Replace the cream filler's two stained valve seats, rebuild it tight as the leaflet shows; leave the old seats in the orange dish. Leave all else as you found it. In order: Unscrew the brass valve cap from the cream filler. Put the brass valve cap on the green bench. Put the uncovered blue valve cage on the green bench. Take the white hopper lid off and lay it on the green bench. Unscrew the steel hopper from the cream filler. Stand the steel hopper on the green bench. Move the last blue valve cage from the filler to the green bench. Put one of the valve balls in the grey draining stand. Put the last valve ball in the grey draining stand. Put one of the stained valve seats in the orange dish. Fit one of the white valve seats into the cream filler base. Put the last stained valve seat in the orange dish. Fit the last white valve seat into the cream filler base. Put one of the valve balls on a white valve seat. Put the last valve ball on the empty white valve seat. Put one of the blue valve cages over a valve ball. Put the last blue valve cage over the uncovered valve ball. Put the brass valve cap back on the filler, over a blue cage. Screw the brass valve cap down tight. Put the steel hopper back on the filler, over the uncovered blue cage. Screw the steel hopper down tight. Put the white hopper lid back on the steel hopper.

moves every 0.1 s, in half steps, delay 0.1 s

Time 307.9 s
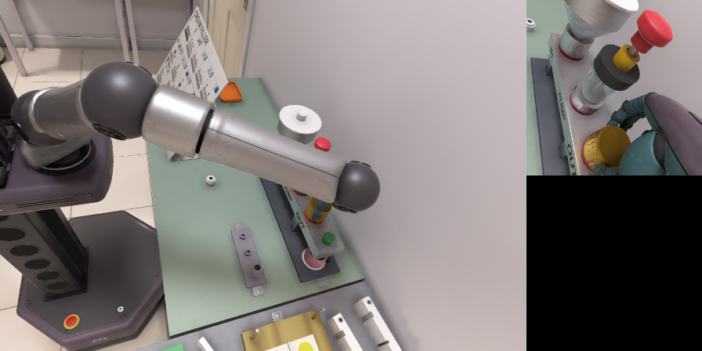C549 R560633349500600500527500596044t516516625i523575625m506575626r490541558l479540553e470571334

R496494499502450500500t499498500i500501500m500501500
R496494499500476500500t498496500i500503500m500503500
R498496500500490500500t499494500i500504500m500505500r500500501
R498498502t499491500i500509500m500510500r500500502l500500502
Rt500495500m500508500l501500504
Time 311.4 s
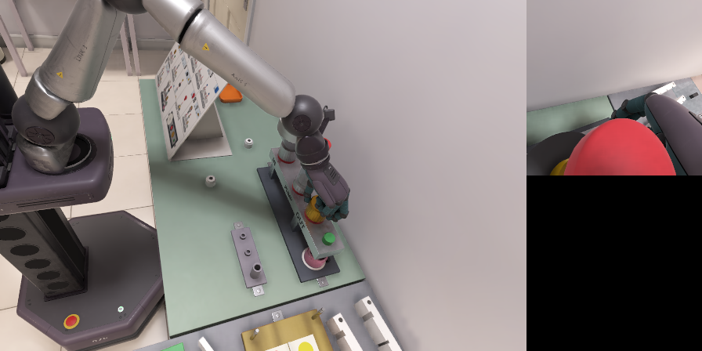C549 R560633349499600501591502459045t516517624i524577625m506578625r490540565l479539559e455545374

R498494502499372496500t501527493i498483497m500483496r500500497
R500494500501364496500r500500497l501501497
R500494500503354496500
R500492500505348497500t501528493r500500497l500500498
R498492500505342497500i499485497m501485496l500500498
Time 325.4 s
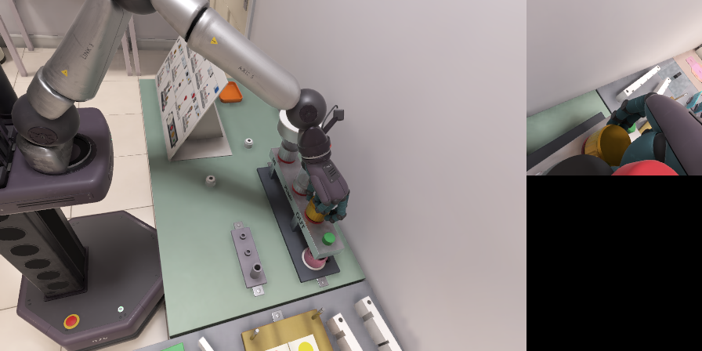C549 R560632349500600500572500431044t515517624i524576625m506577626r490540560l479541555e458548388

Rt502529493r500501497l500500498
hold
Rr500501498l500500498
hold
Rt502529492r499501498l500501498
hold
R498494500500484500500
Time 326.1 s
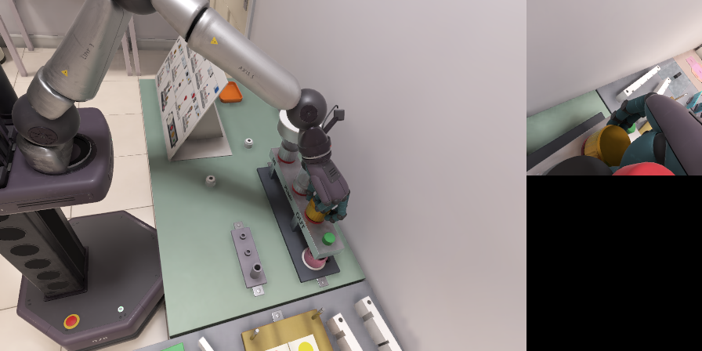C549 R560632349500600501572500431044t515517624i524576625m506576626r490542556l478541551e458548387

R498494500500450500500
R496496499500414500500
R496496499500392500500
R496496499500382498500
R498494500500376498500
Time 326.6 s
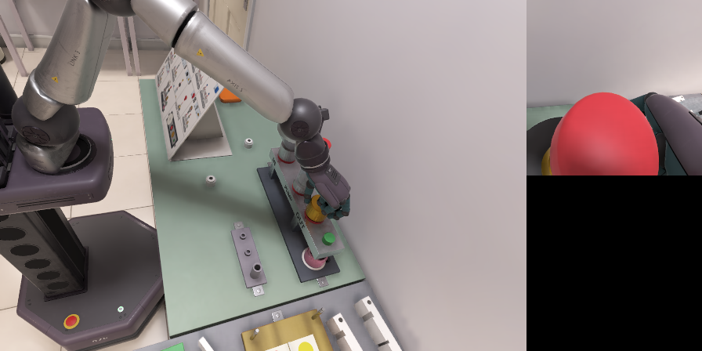C549 R560632349498600500596502473044t516517624i524576625m506577625r490542556l478542551e454544370

R498494500500370498500
R498494500501362496500
R498494500503354496500
R498492500505346497500t500529493r500501500
R498492500505342497500
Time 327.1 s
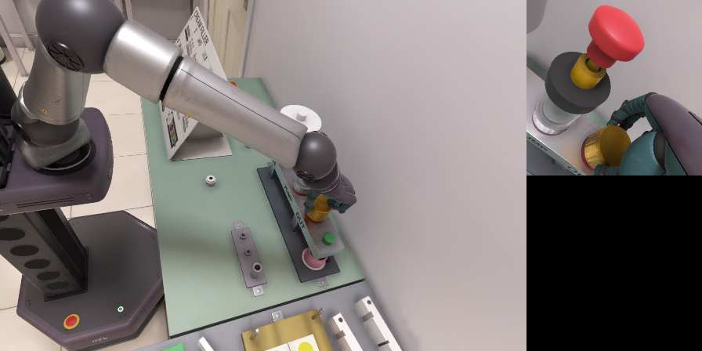C549 R560632349499600498581502558044t516517624i524575625m506576625r490542556l478542551e456554340

R498494498504350499500
R496494497504366499500
R496494497504396499500t499516497i499493499m500493498
R496494499502430500500t499500500i499500500m499500500
R496494499502482500500t499497500i500502500m500502500
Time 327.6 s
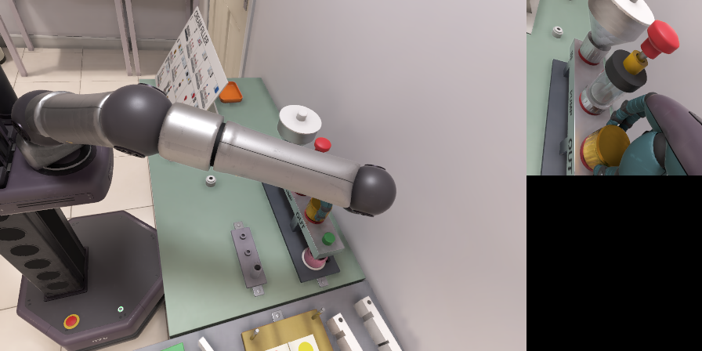C549 R560632349501600500512500599046t517516625i524577626m506577626r490543556l478542551e473576334

R498494502500536500500t499495500i500503500m500503500
R496498501502586502500t499490499i500509499m500510499r500499502l500499501
R496500501500622502500t499492499i500510499m500510499r500500504l501497503
R496500501502644500500t499496500i500506500m500505500r500499504l501498505
R496502501500654500500i500501500r500498507l500499504
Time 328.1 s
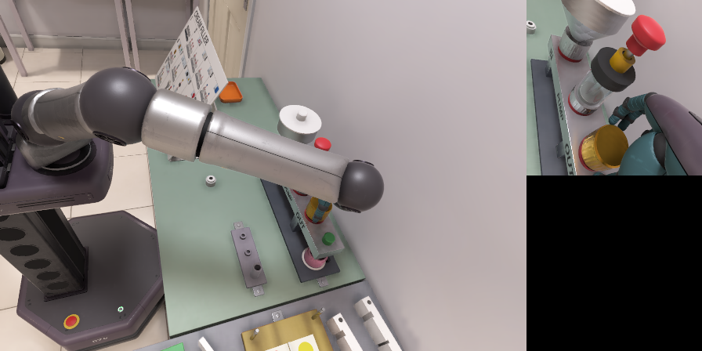C549 R560631349499600500557501582066t516506624i524587625m506587625r490542559l479539554e462563334

R494502501500654500500t500502500l500500502
R494502499500646498500r500499504l500501503
R496500499500638498500t500501500r500500502
R496496499501632496500r500500502l500500503
R498494500498626498500
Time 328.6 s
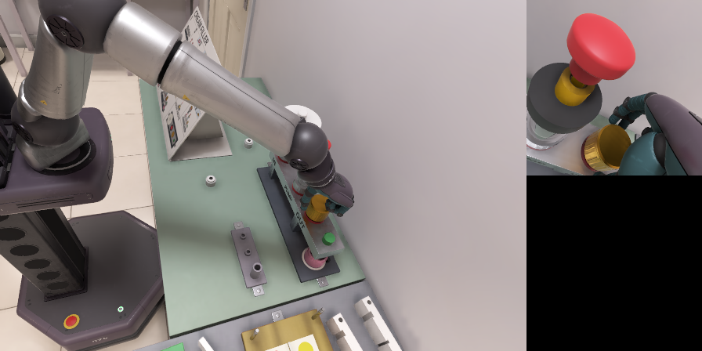C549 R560632349498600501600502501063t515508624i524586625m506586626r490540565l478540558e453545358

R498492502498622498500
R498492502498614498500l501500501
R500490502496596497500t500512500i500487500m500488499
R500490500496566497500
R500494500496518499500t500512500i500488500m500488500
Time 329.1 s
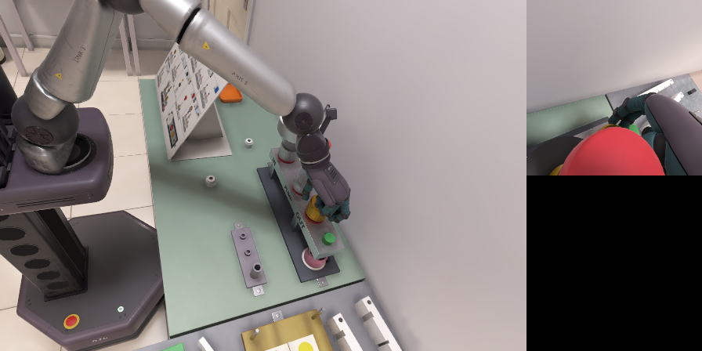C549 R560632349500600502577501436047t515515624i524578625m506578625r490540566l479539560e457547384

R498498500498462500500t500499500i499500500m501500500
R496500499500418500500t501510498i499496499m500496498r500500498l500500499
R496500499500394500500t502521496i499490498m500491497r500500497l500500497
R498498500498382498500t502528493i499485497m500487496
R498498500498376498500t501526494r500500497
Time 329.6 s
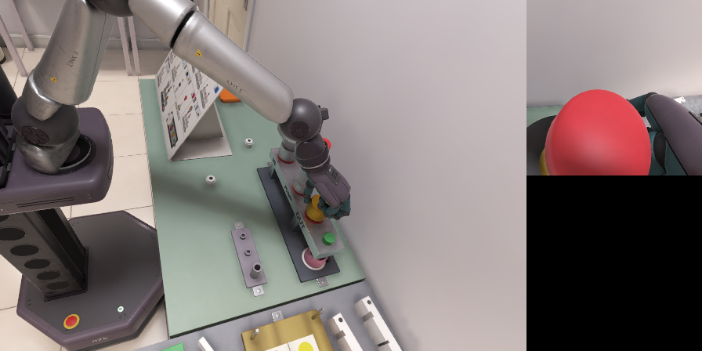C549 R560632349499600501597502474044t516517624i524577625m506577625r490540564l479540557e453544369

R500496502500370498500t501528493i498483497m500485496r500500497l501501498
R500496500503362496500l501501498
R500496500503352496500i498484497r500500497l501501498
R498494500505346497500r500500497l500500498
R498494500505342497500
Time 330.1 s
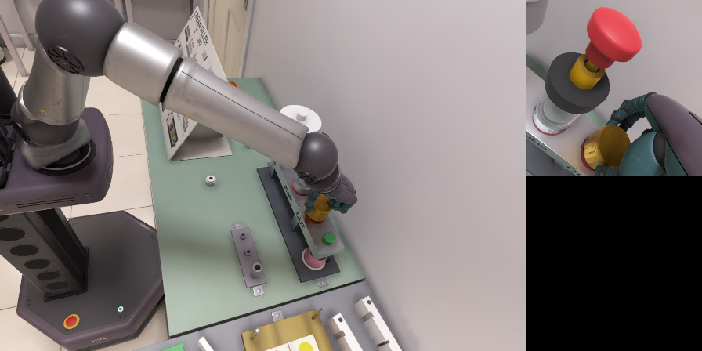C549 R560632349499600499580502560044t515517624i524576625m506576625r490540560l479541554e456555339

R496496497505350497500r500501497l500500498
R496496497504366499500
R496498499502398498500
R496498499502434500500r500501499l500501498
R496494501502464500500
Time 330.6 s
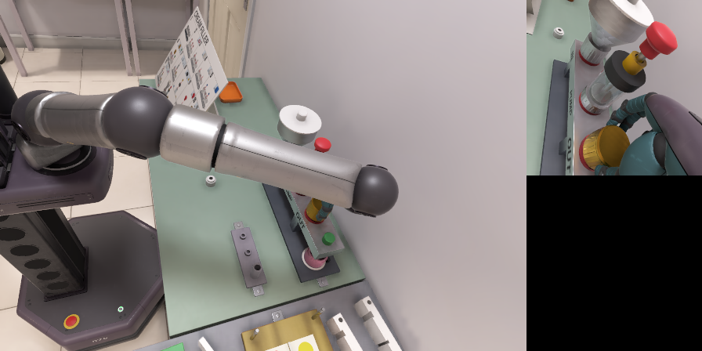C549 R560631349501600500512500599044t515517624i524575625m506576625r490541557l479541552e473577334

R496486501
R496484501r499501499
hold
hold
hold
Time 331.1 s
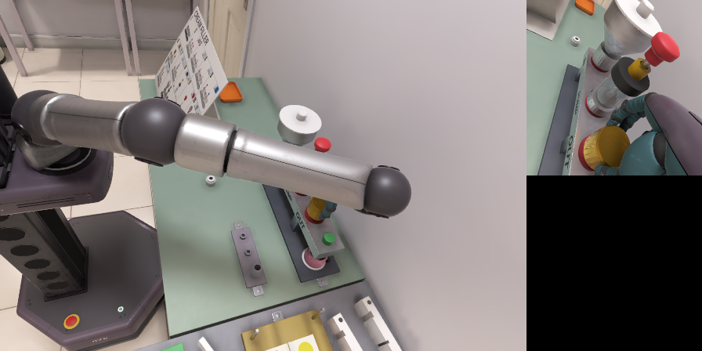C549 R560630349500600501505499600044t515517624i524575625m506576625r490542556l478542551e476579335

R498492502
R498476502
R496456501
R493436497498504500500
R484426489498506500500
R457440467498514500500
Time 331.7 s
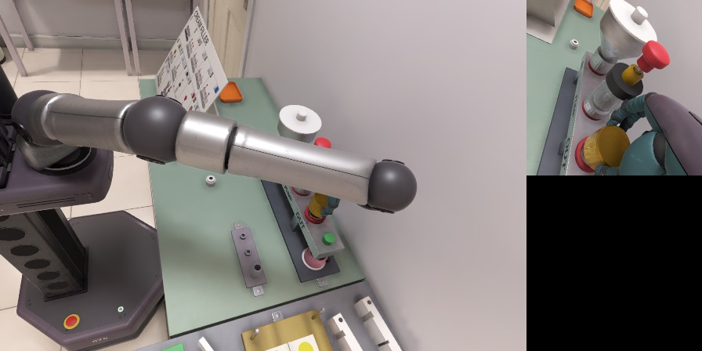C549 R560624348500600501505499600044t515517624i524575625m506576625r490542556l478542551e475578337

R430464450500522500500
R405500455500526500500
R390534477500530500500
R391564517500532500500
R397586549500534500500
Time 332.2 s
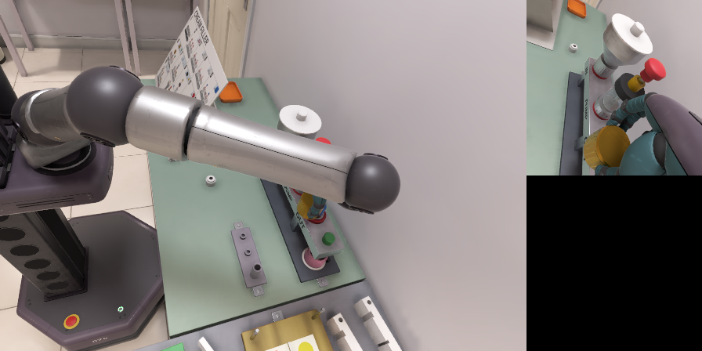C549 R546621341500600500520500598044t515517624i524575625m506576625r490542556l478542551e455561329

R404596573500534500500t503529492r500501500
R412602585502534500500
R421602593502534500500
R432602599500534500500
R445602595500534500500
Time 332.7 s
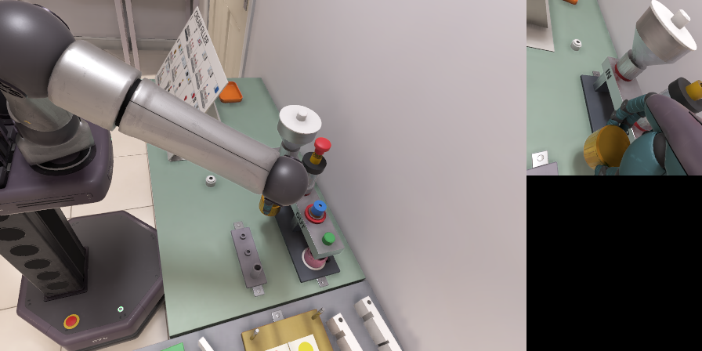C549 R530640355500600501541499591044t516517624i524576625m506576625r490543556l478542551e442550332

R457602585500532500500
R472590560500524500500
R483574533t502524495i498488498m500489497
R491546515t501509499i499495499m500496499
R495524503t500499500i500501500m500501500
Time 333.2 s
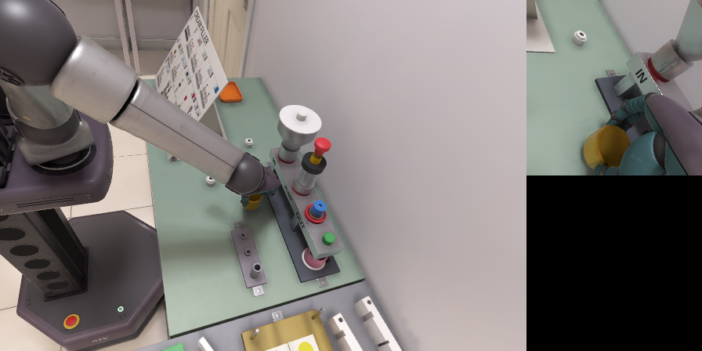C549 R523658368500600500556500583044t516517624i524576625m506576625r490543556l478542551e444551333

Rt500497500i500503500m500503500
Rt500496500i500505500m500505500
Rt499487500i500513500m500514500r500499504l500499501
Rt499490500i500510500m500510500l500498505
Rt499494500r500498507l500499504
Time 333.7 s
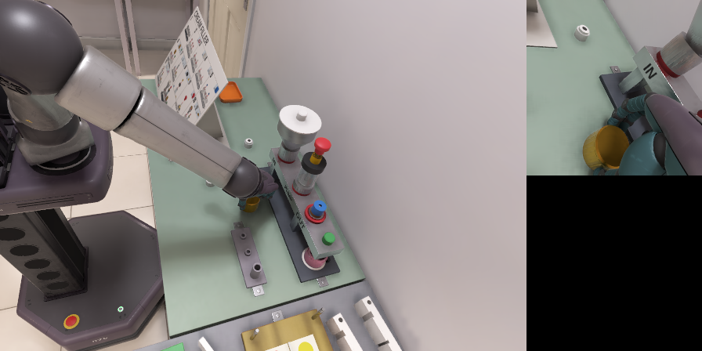C549 R523660369500600500556500583063t515508625i524585626m506586625r490542558l478541551e445551332

Rl500500505
Rr500500503l501499504
Rr500500502l501499504
Rr500500502
hold
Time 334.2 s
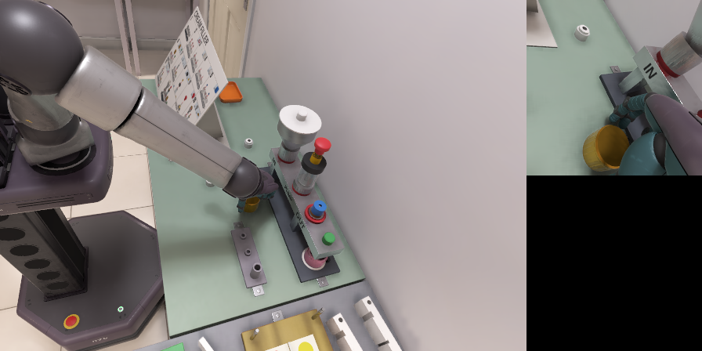C549 R523660369500600500556500583069t515505625i524589625m506589625r490541565l479539559e445551332

R498500502l500500501
Rr500499501
R498502502
hold
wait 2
R498478500
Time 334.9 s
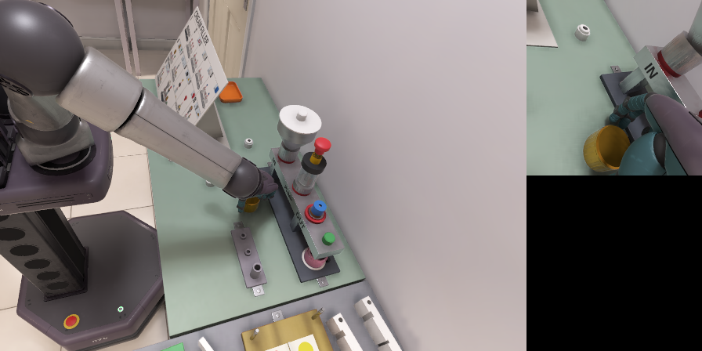C549 R523661369500600500556500583069t515505625i524589625m506589625r490540566l478539560e445552332

R498456498t500505500i500494500m501494500
R500430490500504500500t500511500i500488500m501488500
R505416476500508500500t500511500
R514408448500514500500t500504500i500495500m500495500
R526404421500518500500t500503500i499497500m500497500
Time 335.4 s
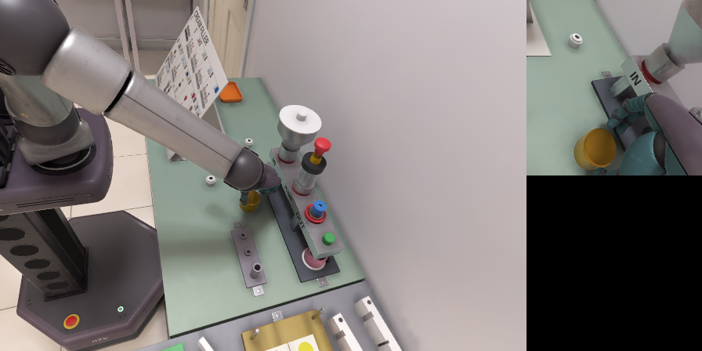C549 R524649366500600500559500581048t515515625i524578625m507578625r490540566l478539560e439546336

R539402404500522500500t500503500
R552400398500524500500i499497500m500498500r500500499
R569400407500524500500i500499500r500501500
R584402423500524500500
R604416449500524500500
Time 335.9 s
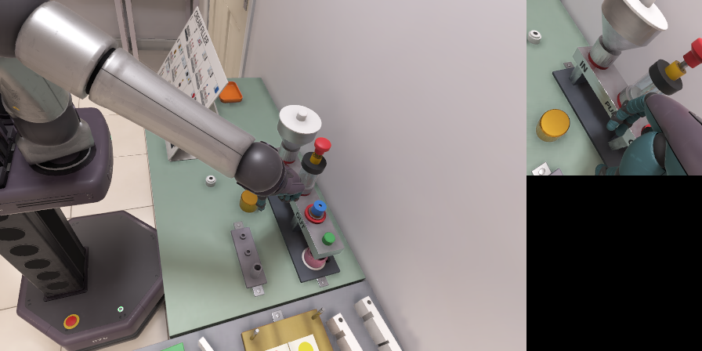C549 R534631348500600501570499571043t515517625i523575625m507576625r490540566l478539560e437545338

R619432476500524500500i500501500
R625462506500522500500
R615490526498520500500
R584524529498516500500
R551546522498512498500
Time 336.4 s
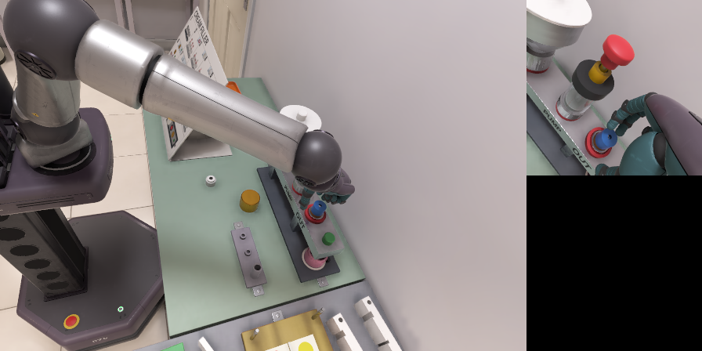C549 R556624347499600500580500561043t515517625i523576625m507576625r490541566l478539560e452551340

R522554510
R507552503t500506500i500494500m500494500
R502536502t500512500i500488500m500488500
R500520502500500500500t500512500i500488500m500488500
Rt500512500i500489500m500489500
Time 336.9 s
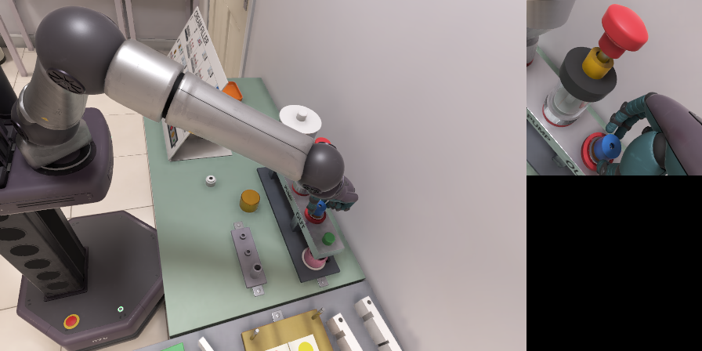C549 R560633349500600500581500558025t515526625i523566626m507566626r490541566l478539560e455554339

Rt500503499i500500499m500499499
Rt501509497i500498499m499498498r500500497l501500498
Rt502516495i499496498m499495497
Rt502516495i499494498m499493497r500500497l501500497
Rt501516496i499491498m500491497r500500497l501500497
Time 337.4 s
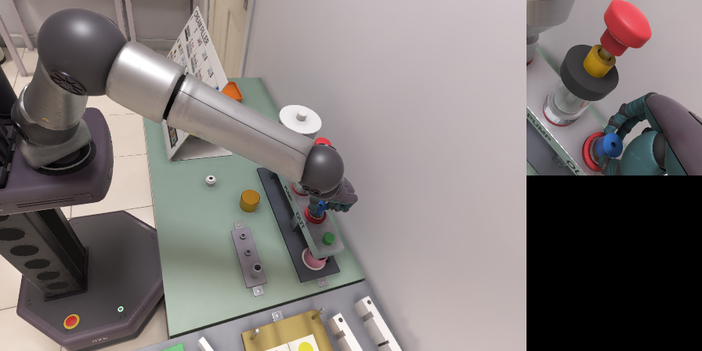C549 R560633349500600500581500558022t515529624i524566625m506566625r490541563l479539558e456554339

R498496502r500500497
R498480502m500491497r500500497l500500498
R494460499t501516495r500500497l500500498
R487442495500502500500
R473438491500504500500r500501497l500501498
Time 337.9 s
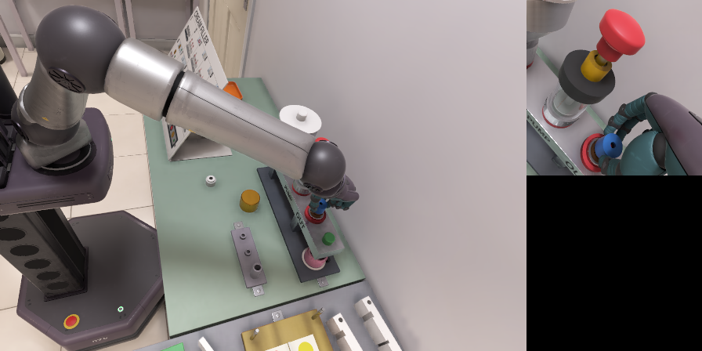C549 R559629349500600500581500558022t515528624i524565625m506565625r490540559l479539554e454553340

R441460478500508500500
R409488466500510500500
R384522457500512500500r500501498l500501498
R371546452500514500500
R370568454500514500500
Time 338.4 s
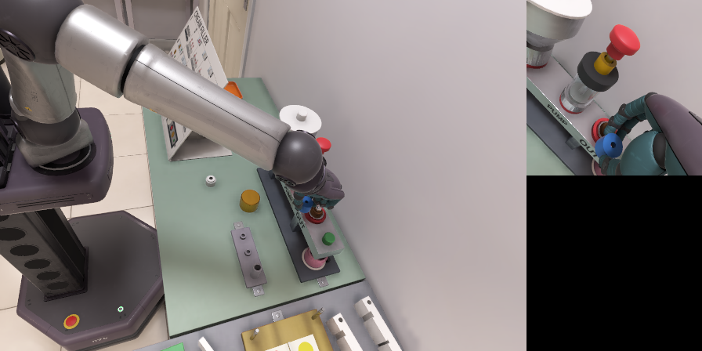C549 R544627343500600500585500553022t515528624i524565625m506565625r490542556l478541551e441545341

R372580457500516500500r499501499l500501500
R376590457500514500500
R378594458500516500500
R378596458500514500500
R379594460500514502500
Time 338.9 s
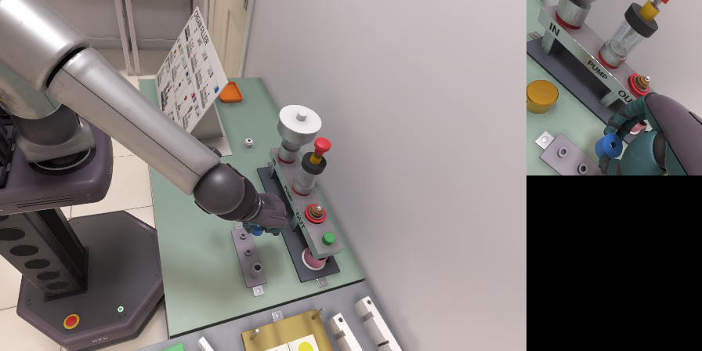C549 R520644334501600500590499544022t515528624i524565625m506565625r490543556l478542551e428541338

R389596464500514502500
R404594469500514502500
R435584479500510500500
R463568489t501512497i499494498m500494498
R485544495t500504499i499498499m500498499
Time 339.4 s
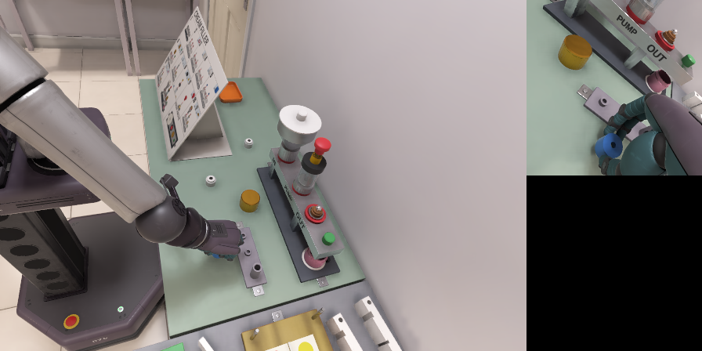C549 R504661328500600500593500537022t515528624i524565625m506565625r490543556l478542551e421545329

R494524499t500499500i500501500m500501500
Rt500497500i500503500m500503500
Rt500495500i500505500m500505500
Rt500490500i500512500m500511500r500500503l501498502
R500500502t500492500i500509500m500508500r500499503l500499503
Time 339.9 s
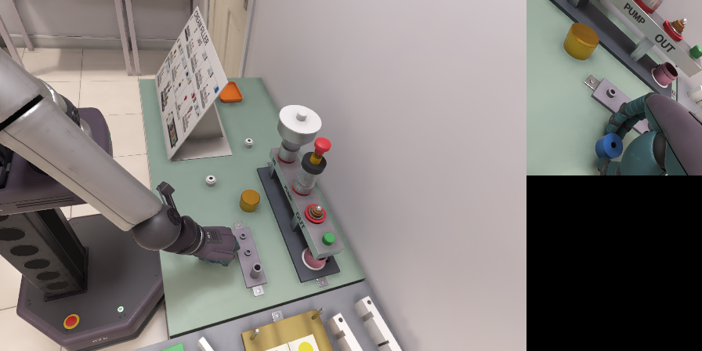C549 R503664328500600500593500537034t515522624i524571625m506571625r490542556l478541551e421546327

Ri500505500r500498507l501498506
Rr500499503l500500504
Rr500500502l500500502
Rr500500502l500500502
R500488500
R498470500
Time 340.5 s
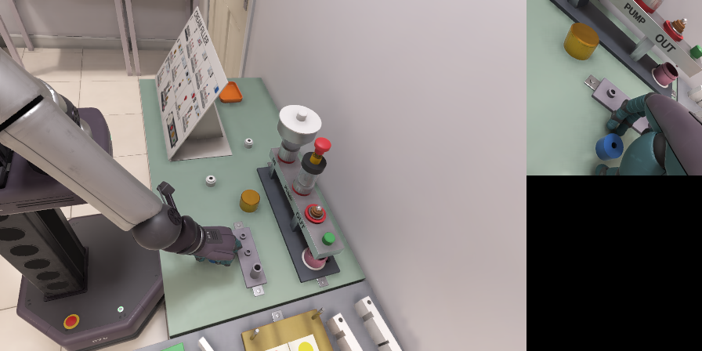C549 R503664328500600500593500537044t515517624i524576625m506576625r490541562l478540557e421546327

R503444505500502500500t500503500i500499500m500499500r500499503l501499502
R508416514500504500500t501509499i499496499m500496499r500500501l501500500
R520398532500506500500t500503500i499498500m500499500r500500502l501500501
R534390554500508500500t501508499i499495500m500496500r500500499l500500499
R547390570500510500500t500501500i500500501m500499500r500500501l500500501
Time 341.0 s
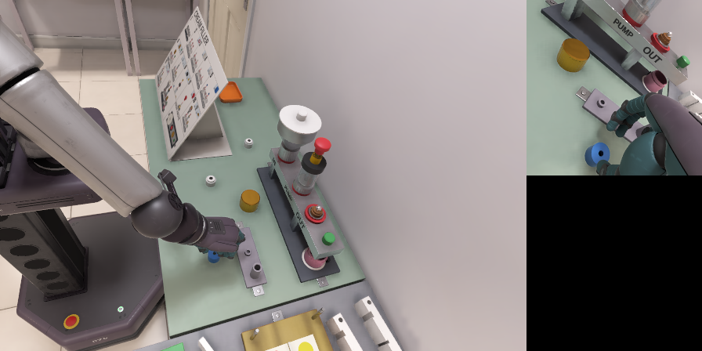C549 R505651331500600500594500535037t515522624i523574625m506574625r490541565l479539559e419539340

R555392582500510500500t500508498i500496499m500496499r500500499l500500499
R558394587500510500500t499496501i501501500m500501500r500500501l500500501
R560396591500510500500m500501501r500500501
R560396591500510500500
R560396591500510500500l501500500
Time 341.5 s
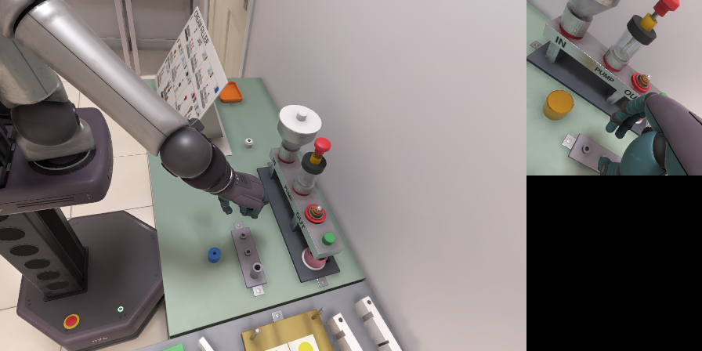C549 R516631346500600500596500528035t515522624i524572625m506573625r490540566l478539560e418533358

R558394591500512500500
R558394591500512500500
R557396593500512500500
R557400595500512498500
R558406599502512498500
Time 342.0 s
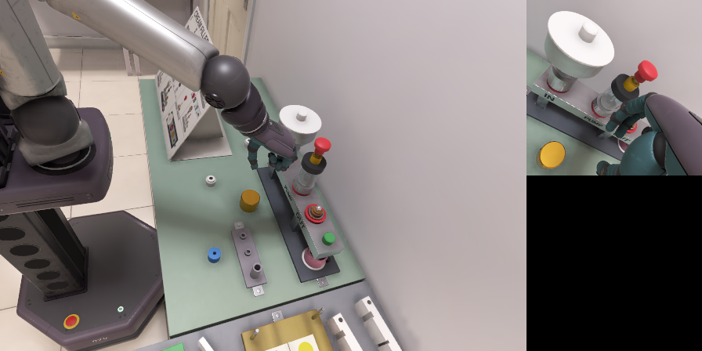C549 R527611363499600500598501522037t514521625i524573625m506573626r490540566l479539559e418532365

R561412604502512498500
R562426610502510500500
R563442614500510500500
R558460609500510500500
R547476593
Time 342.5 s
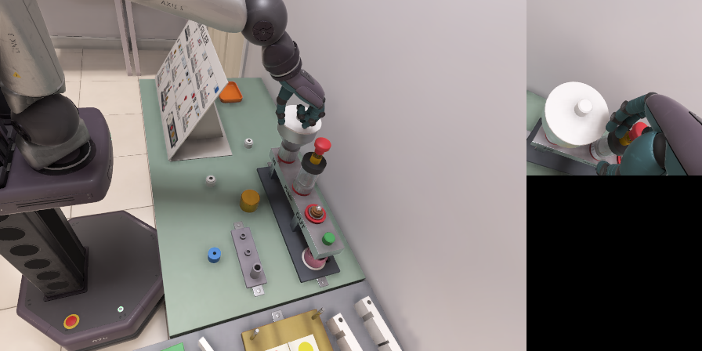C549 R539597384499600500599501515037t514521625i524573625m506573626r490540566l479539559e427533366

R532488565500506498500
R517494538
hold
hold
hold
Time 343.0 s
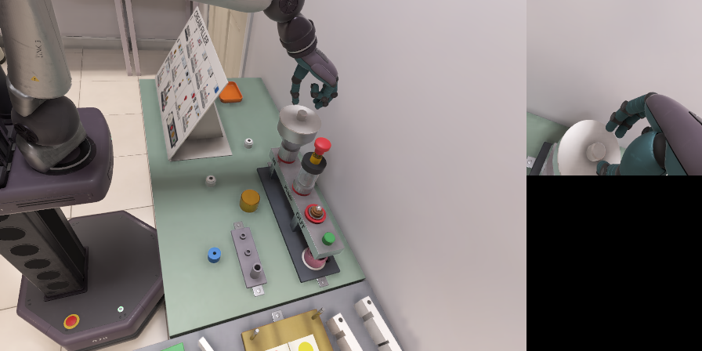C549 R545594395500600500599500511037t514521625i524573625m506573626r490540566l479539559e432535367

hold
R498510498
R498522498
R498534498
R498540498
R498540498
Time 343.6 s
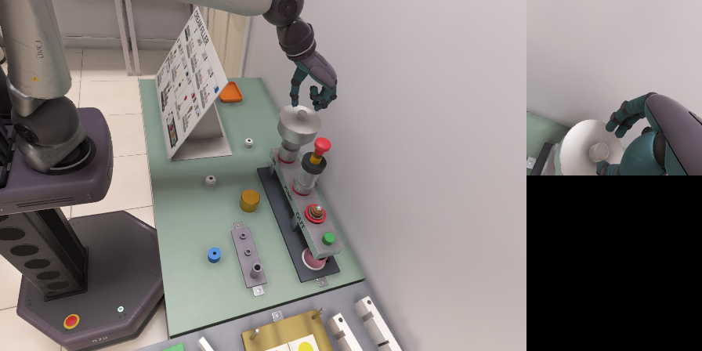C549 R545598395500600500599500512037t514521625i524573625m506573626r490540566l479539559e432535367

R498538498t501507500i500494500m500494500
R498526498t501513500i500488500m500488500
Rt500513500i500488500m500487500
Rt500506500i500494500m500494500
Rt500504498i499501499m500500498r500500499
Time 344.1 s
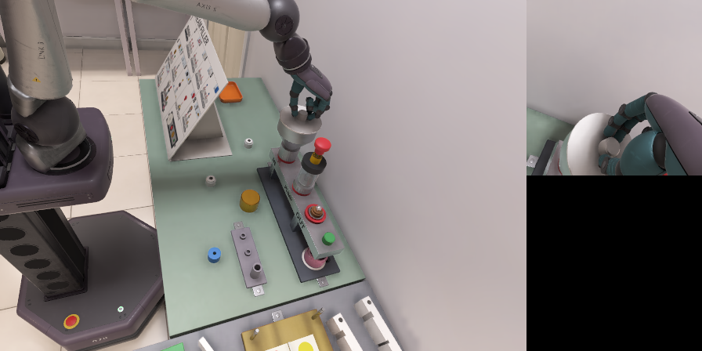C549 R545603395500600500599500512018t515530625i524562626m506564626r490540566l479539559e433535367

Rt501513495i499498498m500496496r500500497l500500497
Rt502520492i498494497m499492495
Rt501515495i499495498m499493497r500500497l501500497
Rt501513496i499494499m500492498r500500497l501501498
R498496498t501516495i499492498m500491497l501501498
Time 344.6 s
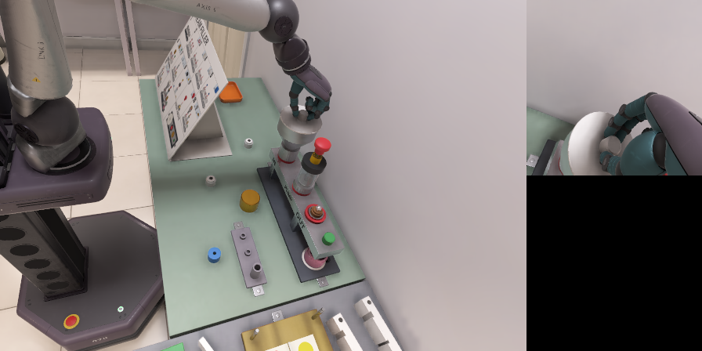C549 R545604395500600500599500512016t515532624i523563624m506564624r490540562l479539556e433535367

R496478497t501518494i499491498m500490497r500500497l500500498
R493456493t500512497i499495499m500493498l500500498
R477438473500502500500r500501497l500500498
R457432449l500501498
R436452420500504500500t501515495i499494498m500492497r500501498l500501498
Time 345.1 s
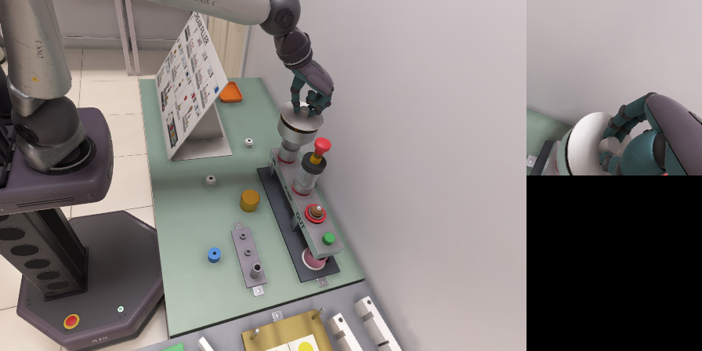C549 R543598393500600500599500511017t515532624i523563625m506564625r490541559l479540553e429534367

R424478400500504500500t501517494i499493497m499491496r500501498
R423514385500506500500t501519493i499492497m499490495l500501499
R428538378r500501499l500501499
R437558376500506500500m500490496r499501499
R443570375t501518494
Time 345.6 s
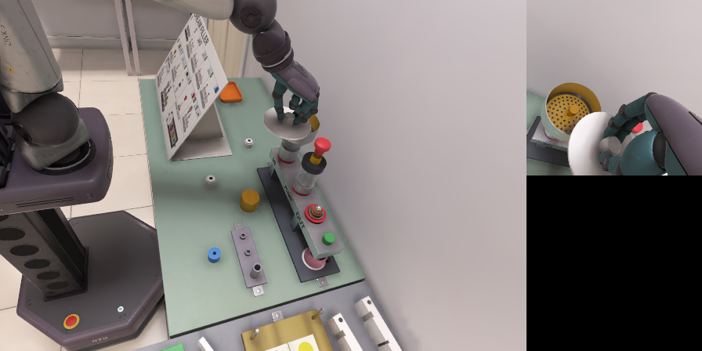C549 R530597373501600500600500508016t515532624i524563625m505564625r490542556l478542551e415531370

R449578376500506502500
R453582377
R454586379500506502500
R454588381
R454590383500506500500e516504460
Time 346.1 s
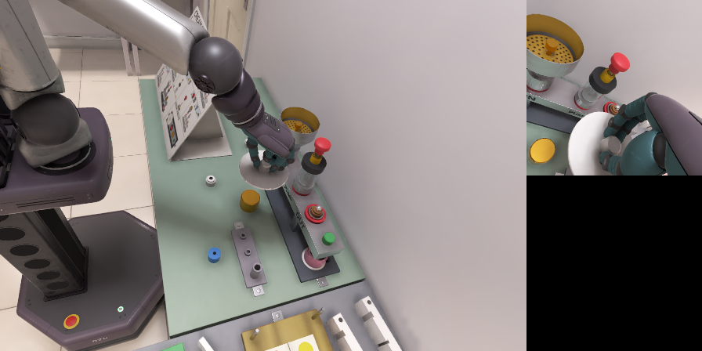C549 R521612350500600500600500505016t515532624i524563625m506564625r490542556l478542551e414531368

R453592385
R451594386500506500500
R448594388
R448596392500506500500
R445598396
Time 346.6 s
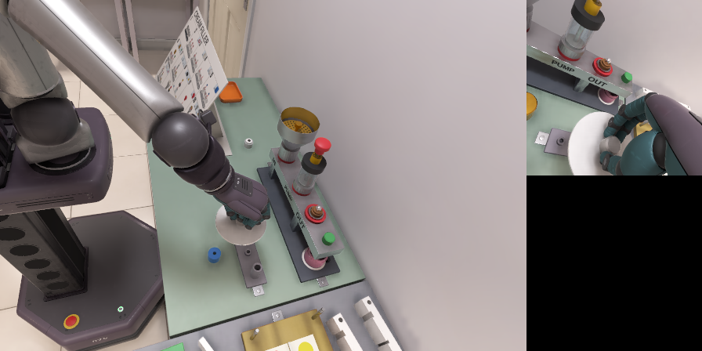C549 R512630328500600500600500502016t515532624i524563625m506564625r490542556l478542551e418533358

R442602399498506500500
R441604403498506500500
R447606416
R454606434500504500500
R470592457
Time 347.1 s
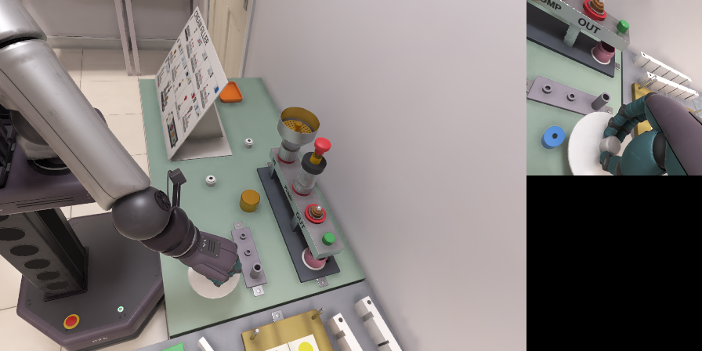C549 R502650310500600500600500498016t515532624i524563625m506564625r490542556l478542551e420539339

R482574478t500513496i499494498m500492497
R493544493t500505499i500498499m500497499
Rt500499500i500501500m500501500
Rt500497500i500503500m500503500
Rt500495500i500505500m500505500
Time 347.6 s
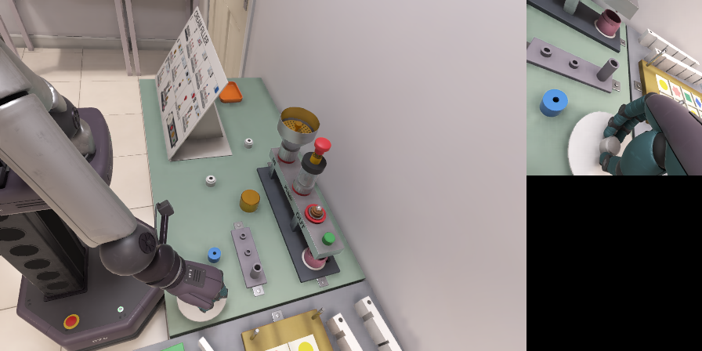C549 R499661305500600500600500498019t515531624i524564625m506565625r490542556l478542551e420544330

Rt500490500i500510500m500510500r500500503l501498502
Ri500507501m500506500r500499504l500499503
Rt500494500r500498507l501498506
Rt500498500r500500504l500499504
Rr500500504
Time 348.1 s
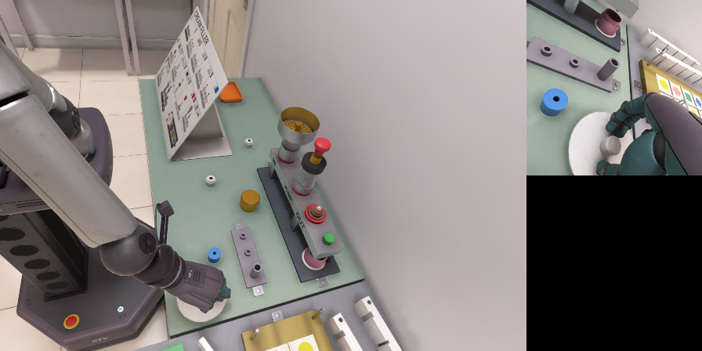C549 R499661306500600500600500498037t515521624i524573626m506573625r490541561l478540555e420544330

Rr500500502l500500502
R500490502r500500502
R500472502r500500502
R504448509l501500501
R511424525500502500500r500499501l501500501
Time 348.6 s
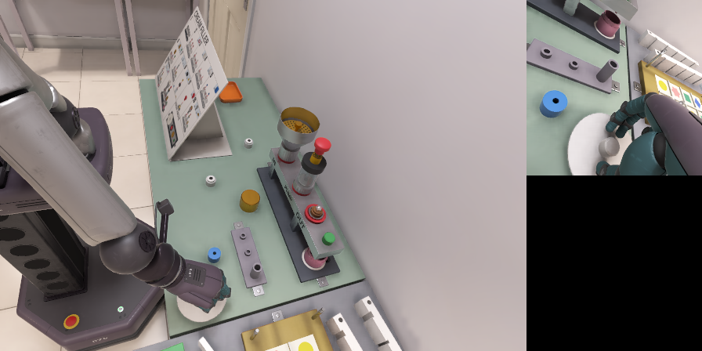C549 R499659306500600500600500498038t515520624i524572626m506573625r490541565l478540558e420542333

R525414550500504500500r500499501
R540412579500506500500l500500501
R550416599500508500500
R556418611500508500500
R557416613500508500500
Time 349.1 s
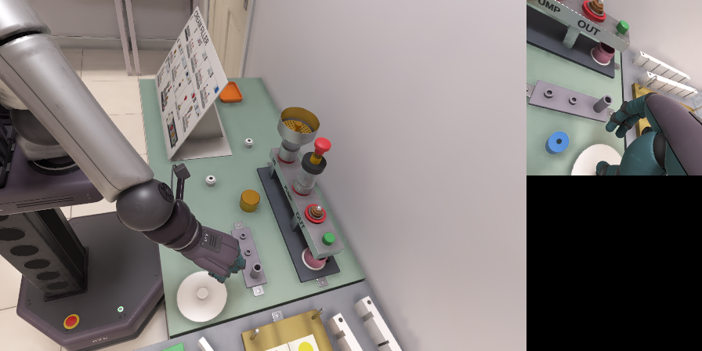C549 R506643319500600500600501494038t515520624i524572626m506573625r490540566l478539559e420535352

R557414613500508498500
R555412613500508498500
R554410612500508498500
R554408610500508500500
R554408608500508500500
